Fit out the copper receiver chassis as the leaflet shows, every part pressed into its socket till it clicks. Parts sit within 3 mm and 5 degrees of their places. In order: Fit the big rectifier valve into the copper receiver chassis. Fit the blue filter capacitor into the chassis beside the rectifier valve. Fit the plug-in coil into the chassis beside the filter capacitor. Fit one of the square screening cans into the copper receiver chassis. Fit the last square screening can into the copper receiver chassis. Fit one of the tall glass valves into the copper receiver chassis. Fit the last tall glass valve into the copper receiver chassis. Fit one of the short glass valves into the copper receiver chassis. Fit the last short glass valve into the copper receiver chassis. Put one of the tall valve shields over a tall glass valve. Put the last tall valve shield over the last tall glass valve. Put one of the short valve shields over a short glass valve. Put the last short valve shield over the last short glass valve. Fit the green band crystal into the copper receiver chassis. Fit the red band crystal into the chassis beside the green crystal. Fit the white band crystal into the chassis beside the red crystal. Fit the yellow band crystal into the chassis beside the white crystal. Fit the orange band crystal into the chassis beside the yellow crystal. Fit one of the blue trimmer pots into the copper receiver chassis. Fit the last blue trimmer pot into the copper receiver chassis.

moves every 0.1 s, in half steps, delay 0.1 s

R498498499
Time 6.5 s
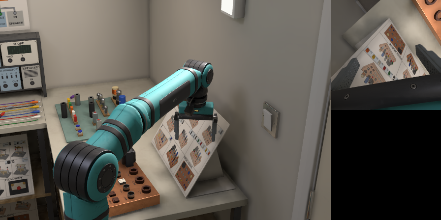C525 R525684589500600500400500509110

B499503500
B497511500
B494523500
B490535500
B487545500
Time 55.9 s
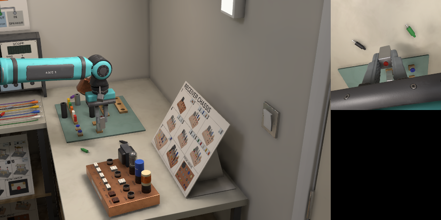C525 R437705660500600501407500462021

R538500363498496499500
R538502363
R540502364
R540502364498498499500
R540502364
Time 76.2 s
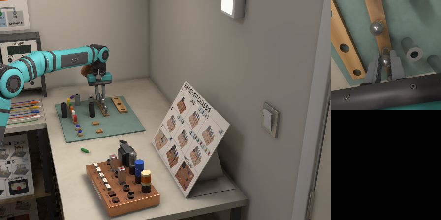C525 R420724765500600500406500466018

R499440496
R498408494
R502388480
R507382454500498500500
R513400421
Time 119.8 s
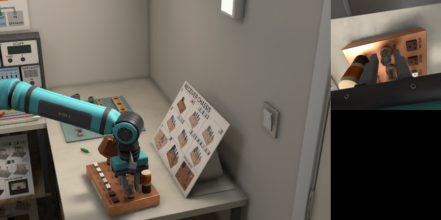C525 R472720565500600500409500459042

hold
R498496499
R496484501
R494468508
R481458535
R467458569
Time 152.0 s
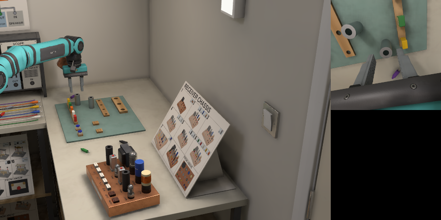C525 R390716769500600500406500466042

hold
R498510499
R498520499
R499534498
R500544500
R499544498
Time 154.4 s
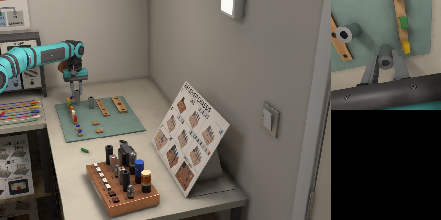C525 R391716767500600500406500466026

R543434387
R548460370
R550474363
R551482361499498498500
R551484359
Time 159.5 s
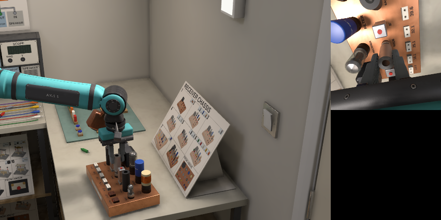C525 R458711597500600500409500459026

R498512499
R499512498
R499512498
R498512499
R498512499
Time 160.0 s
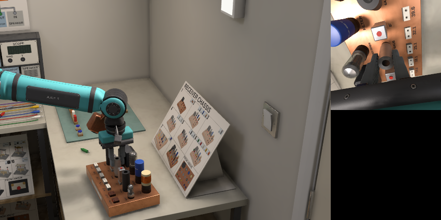C525 R458713597500600500409500459026

R498512499
R498512499
R498512499
R498512499
R499512498
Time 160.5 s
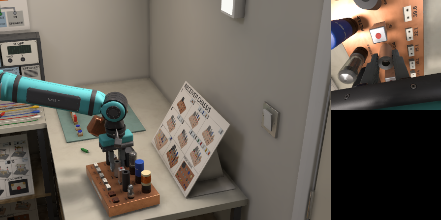C525 R458717597500600500409500459026

R499512498
R499514498
R499520498
R499524498
R499528498
R498530499
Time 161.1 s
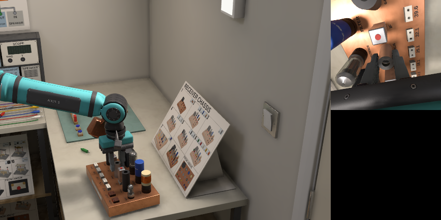C525 R458718597500600500409500459026

R499498498
hold
hold
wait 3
R498498499500500500516
hold
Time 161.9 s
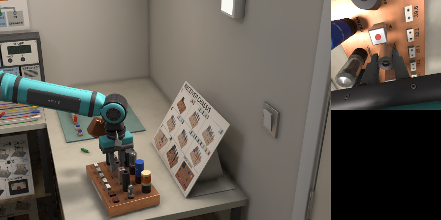C525 R458718597500600500409500459026

hold
hold
hold
R496484501
R494468508
R480458536
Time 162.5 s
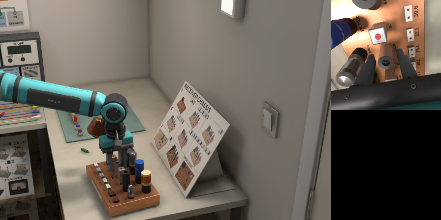C525 R457716597500600500409500459042

R461458571
R446470602500502500500
R436484620
R435492629
R432496632502502499500
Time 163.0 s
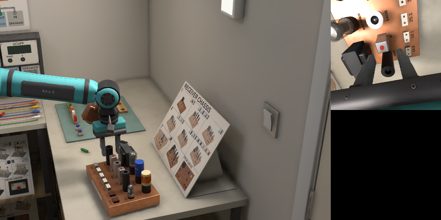C525 R448711616500600499408500460042

R432498634
R435498635
R442498637502502501500
R446498638
R453500640502502501500
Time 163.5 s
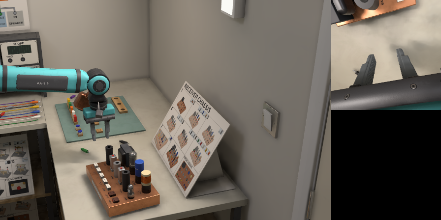C525 R435710644500600499408500461042

R458498643502502499500
R462498643502502499500
R463498645
R465498645502502501500
R465500647502502501500
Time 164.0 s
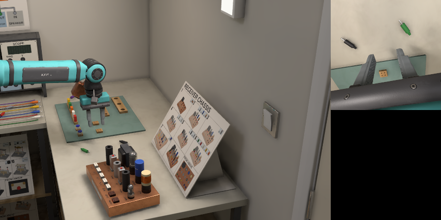C525 R428710674500600499407500462042

R465498647
R465500645502502499500
R465498645
R465498645502502499500
R465498647502502501500
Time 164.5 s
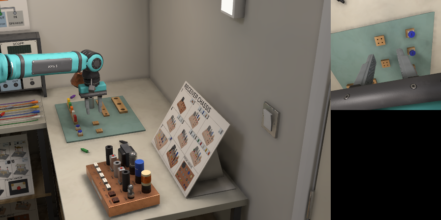C525 R421710703501600499407500464042

R465498647
R465498647502502501500
R465498647
R465498647502502499500
R465500647
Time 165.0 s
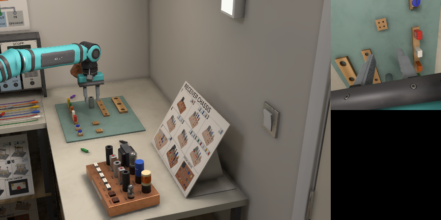C525 R415710733500600500406500465042

R466504642500502500500
R468510633
R474522606
R481530575502502501500
R487526540
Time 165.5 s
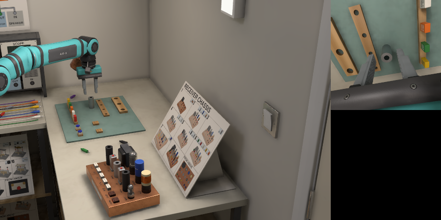C525 R409714759500600499406500466042

hold
R497504505502500499500
hold
hold
hold
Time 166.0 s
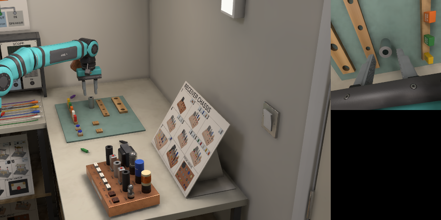C525 R408716761500600500406500466042

R498506499
R499518496
R499534498
R499544498
R498544499
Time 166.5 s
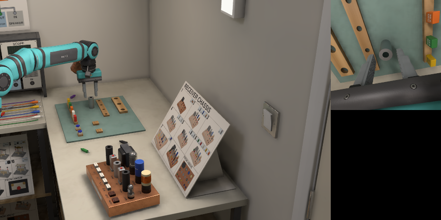C525 R409721761500600500406500466042

R498536499
R497522497
hold
hold
hold
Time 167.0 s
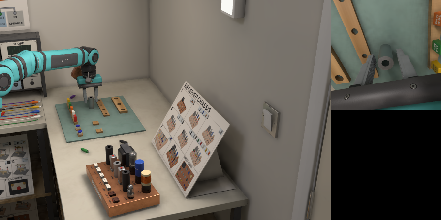C525 R408726761500600500406500466042

R498496499500500500460
hold
hold
hold
R499494498
R502482493
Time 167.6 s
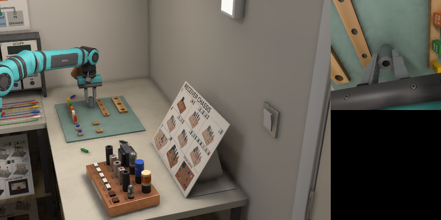C525 R408726761500600500406500466025

R507468481
R521456452
R536454420
R549460395500498500500
R555466381
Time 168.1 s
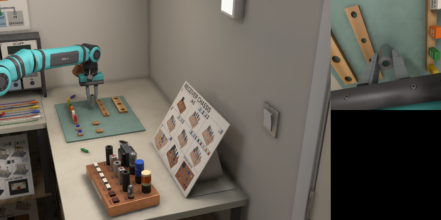C525 R414719750500600500406500466025

R559474373
R561474371499498498500
R561476371
R561476371
R558476369
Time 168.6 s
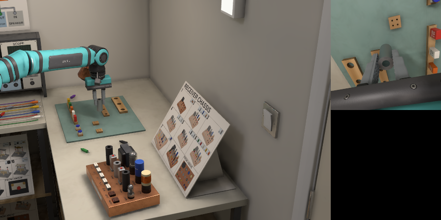C525 R426714725500600501406500465025

R556476368
R551474367498498499500
R549476366
R544476363
R539476362498498501500
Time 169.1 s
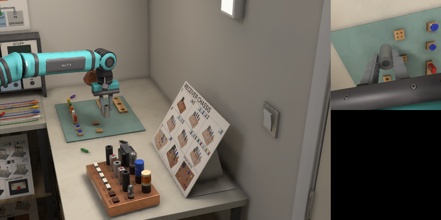C525 R437710698500600500407500464025

R536476359
R534476360
R534476360499498498500
R534476360
R534476360
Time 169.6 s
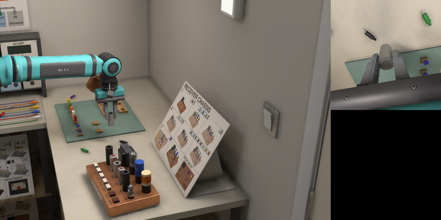C525 R445705670500600501407500463025

R534476360
R534476360498498501500
R533476360
R534476360
R535478362
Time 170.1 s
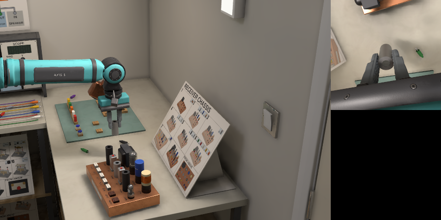C525 R452701641500600501408500462025

R534476360498498499500
R534476360
R534476360
R534476360
R534478360
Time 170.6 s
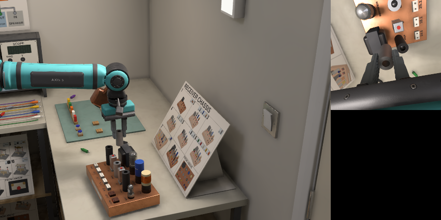C525 R459697613500600501408500461025

R534476360498498501500
R534478360
R536478359
R536482357
R534490360
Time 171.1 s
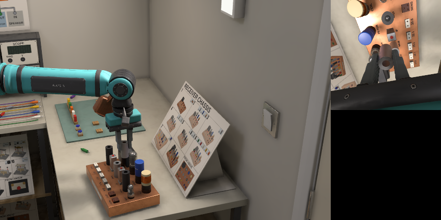C525 R467693585500600501408500460025

R530516374498498499500
R526542394
R518560428
R509558460
R504540484500500500500
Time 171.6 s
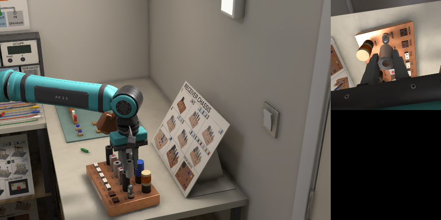C525 R472700565500600500409500459025

hold
R499506498
hold
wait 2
R498500499
R498502499
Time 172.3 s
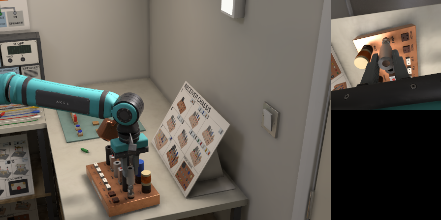C525 R472703565500600500409500459025

R498506499
R498510499
R498512501
R498514501
R498512499
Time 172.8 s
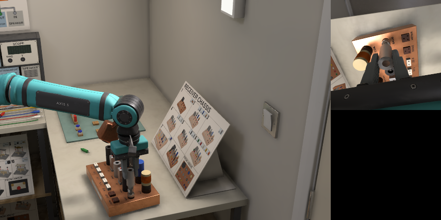C525 R472706565500600500409500459025

R498512499
R498512499
R498512499
R498512499
R498512499
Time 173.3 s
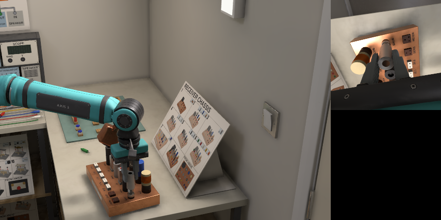C525 R472709565500600500409500459025

R499512498
R499512498
R499512498
R498512499
R498512499
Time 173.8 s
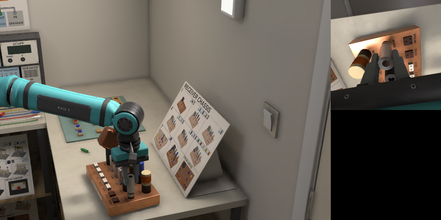C525 R472712565500600500409500459025

R498512499
R498512499
R498512499
R498512499
R498514501
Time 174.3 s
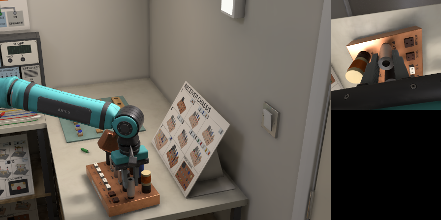C525 R472714565500600500409500459025

R498514501
R498512501
R498512499
R498512499
R498512499
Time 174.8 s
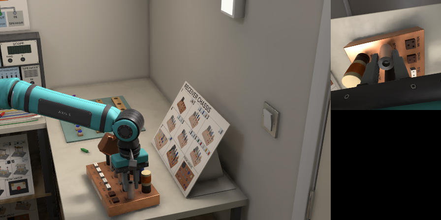C525 R472717565500600500409500459025

R499516498
R499520498
R499526498
R498528499
R498534499
R499498498
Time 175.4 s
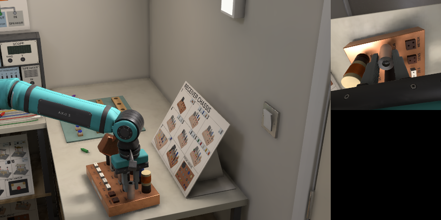C525 R472718565500600500409500459025

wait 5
R498498499500500500513
hold
hold
hold
hold
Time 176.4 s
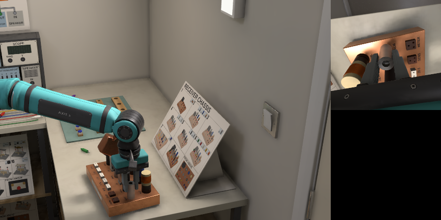C525 R472718565500600500409500459038

hold
R498490501
R495474506
R488462522
R471460555
R456468589
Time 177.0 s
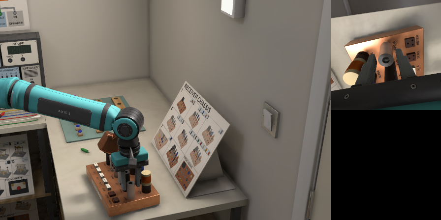C525 R471714567500600500409500459038

R443480616500502500500
R439490628
R436498633
R434500633502502499500
R434500633
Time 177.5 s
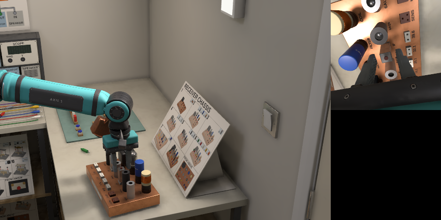C525 R460711591500600499408500460038

R434502633502502499500
R434500633
R434502633
R434500633
R434502633502502501500
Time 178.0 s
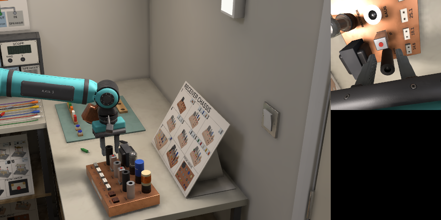C525 R447712618500600499408500461038

R437500634
R434500633
R435502635
R434502633502502499500
R435502635
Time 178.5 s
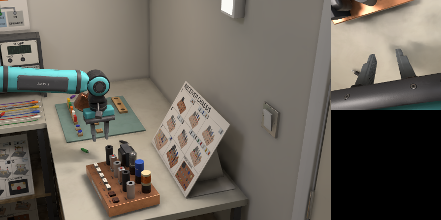C525 R434712646500600499408500462038

R435500635
R435500635
R435500635502502501500
R434502633
R434502633
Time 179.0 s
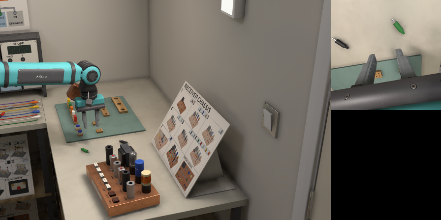C525 R421713674501600499407500463038

R434500633
R435500635502502501500
R435502635
R435502635
R435502635
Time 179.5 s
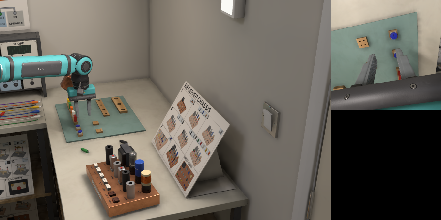C525 R409713701500600499407500464038

R435500635
R435500635502502499500
R435500635
R435502635
R436504633501502502500
